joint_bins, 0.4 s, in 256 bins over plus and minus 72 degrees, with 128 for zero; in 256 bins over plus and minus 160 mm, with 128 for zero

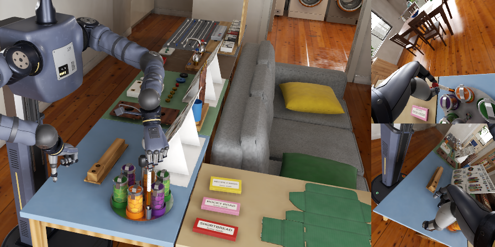R joints 33 91 -60 129 112 -54 -77, 280 -281 173, 0 0 -100, -15 99 0, 49, tips 15 2 124, 15 90 125, 7 44 75, -10 41 66, -21 39 59. L joints 79 -5 -87 65 66 -55 22, 568 -195 227, -1 2 -100, -62 79 2, 4, tips 15 -31 124, 16 -55 126, 6 -45 63, -10 -42 56, -22 -41 51. Torso joints 770. Base. Camera 1057 -1274 1034, -29 83 -48, 93 36 7

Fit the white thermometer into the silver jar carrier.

128 128 128 128 128 128 128 133 128 128 128 128 128 128 128 128 128 128 128 128 128 128 128 124 127 126 125 125 131 127 0 128 128 128 128 128 128 128 128 128 128 128 128 128 128 128 128 128 128 128
